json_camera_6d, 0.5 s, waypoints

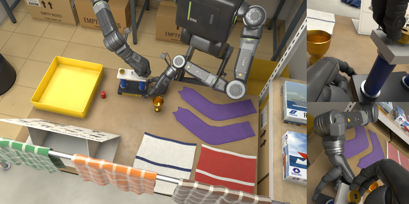R -55 -138 1299, 2 54 84, 95 24 -18, 16, tips 14 30 124, 25 61 126, 6 60 125, -10 43 56, -22 42 51. L -38 -64 1411, -77 27 58, 11 -84 54, 50, tips 15 -2 125, 15 -91 125, 6 -45 63, -10 -43 56, -22 -41 51. Base. Camera 1173, 1 -54 -84
{"right": {"position": [-0.055, -0.138, 1.299], "rotation": [0.304, -0.805, 0.510, 0.953, 0.243, -0.184], "gripper": 0.016, "thumb": [0.014, 0.030, 0.124], "index": [0.025, 0.061, 0.126], "middle": [0.006, 0.060, 0.125], "ring": [-0.010, 0.043, 0.056], "little": [-0.022, 0.042, 0.051]}, "left": {"position": [-0.038, -0.064, 1.411], "rotation": [-0.630, -0.476, -0.613, 0.111, -0.837, 0.536], "gripper": 0.050, "thumb": [0.015, -0.002, 0.125], "index": [0.015, -0.091, 0.125], "middle": [0.006, -0.045, 0.063], "ring": [-0.010, -0.043, 0.056], "little": [-0.022, -0.041, 0.051]}, "base": [0.000, 0.000, 0.000]}

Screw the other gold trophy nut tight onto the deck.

{"right": {"position": [-0.055, -0.138, 1.299], "rotation": [0.637, -0.649, 0.416, 0.770, 0.523, -0.365], "gripper": 0.001, "thumb": [0.018, 0.055, 0.115], "index": [0.021, 0.046, 0.121], "middle": [0.005, 0.051, 0.120], "ring": [-0.010, 0.043, 0.056], "little": [-0.022, 0.042, 0.051]}, "left": {"position": [-0.038, -0.064, 1.411], "rotation": [-0.629, -0.479, -0.612, 0.113, -0.835, 0.538], "gripper": 0.035, "thumb": [0.017, -0.038, 0.121], "index": [0.018, -0.054, 0.120], "middle": [0.006, -0.045, 0.063], "ring": [-0.010, -0.043, 0.056], "little": [-0.022, -0.041, 0.051]}, "base": [0.000, 0.000, 0.000]}
